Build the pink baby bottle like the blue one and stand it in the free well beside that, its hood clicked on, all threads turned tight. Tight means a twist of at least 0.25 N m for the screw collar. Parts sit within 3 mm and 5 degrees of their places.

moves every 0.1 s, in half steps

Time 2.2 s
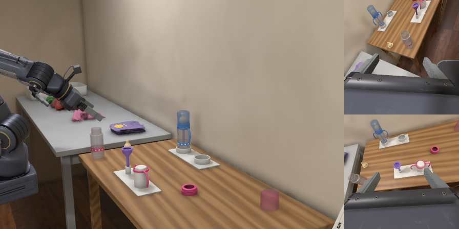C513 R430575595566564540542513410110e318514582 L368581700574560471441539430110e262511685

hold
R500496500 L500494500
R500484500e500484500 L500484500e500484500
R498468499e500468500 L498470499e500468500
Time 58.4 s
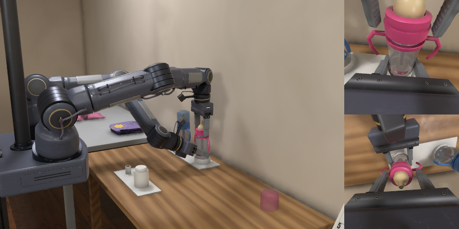C513 R526611648500600500455500589070e485544582 L529633649580544540545499411054e441561674

R498498499500440500500
hold
hold
R497500501501500498482
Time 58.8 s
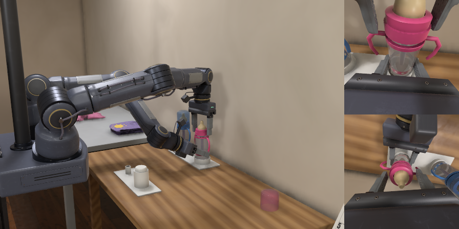C513 R526611648500600500433500574070e485544581 L529633649580544540545499411054e441561674

hold
hold
hold
hold
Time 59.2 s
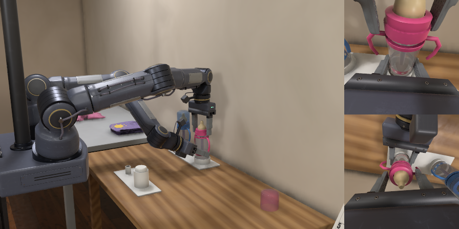C513 R526611648500600500433500574059e485544581 L529633649580544540545499411054e441561674

hold
R496498499
hold
R496498499499500502495
hold
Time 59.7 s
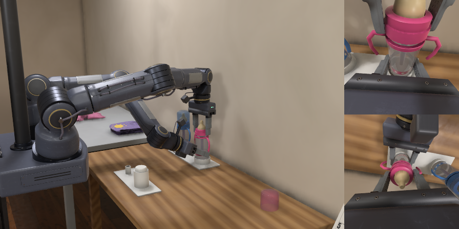C513 R526611647500600500433500574057e485544581 L529633649580544540545499411054e441561674

hold
R497498501500544500500
R497498501500586500500
R496498499500602500500
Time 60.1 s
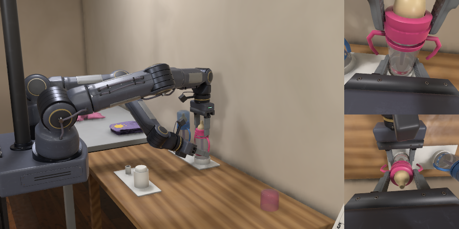C513 R526611648500600500459500591057e485544582 L529633649580544540545499411054e441561674

R496498499500602500500
R496498499500602500500
R496498499500600500500
R496498499500604500500
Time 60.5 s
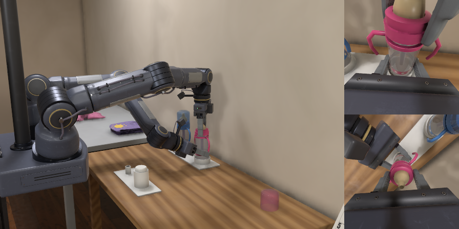C513 R526611647500600500535500594057e484542582 L529633649580544540545499411054e441561674

R496498499500602500500e495492508
R496498499499602502500
R496498499499602502500
R496498499499600502500
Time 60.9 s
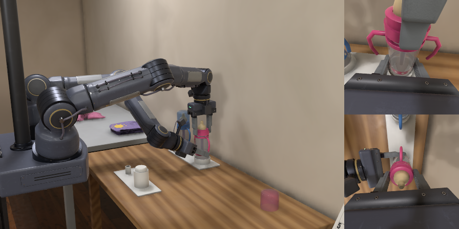C513 R526611647501600500591499542057e483540582 L529633649580544540545499411054e441561675

R496498499501600503500
R496498499502600501500
R494498501502596501513
R496498502501558503500
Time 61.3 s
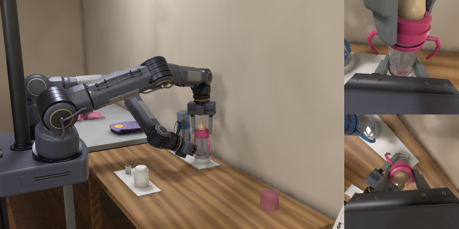C513 R526611647501600500595499470057e483539583 L529633649580544540545499411054e441561674

hold
hold
hold
R498498496500500500500
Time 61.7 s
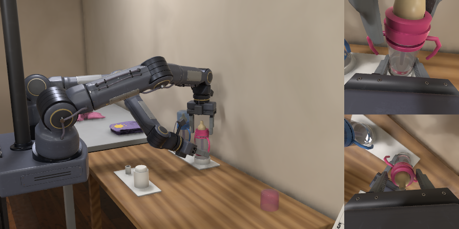C513 R526611648500600500592500461070e483539584 L529633649580544540545499411054e441561674

R498498496500494500500
R498498499500458500500
R498498499500420500500
R498498499500400500500e501506503
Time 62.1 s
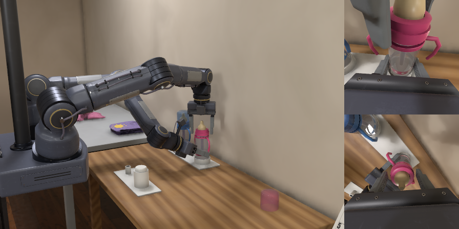C513 R526611648500600500600500492070e483540583 L529633649580544540545499411054e441561674

R498498499500398500500
R497498501500398500500
R497500501500398500500
R498500499500398500500
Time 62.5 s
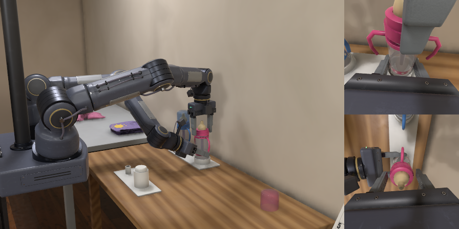C513 R526611648500600500583500556070e483541583 L529633649580544540545499411054e441561674

R497498498500400500500
R497498498500398500500
R497498501500400500500
R497498501500398500500
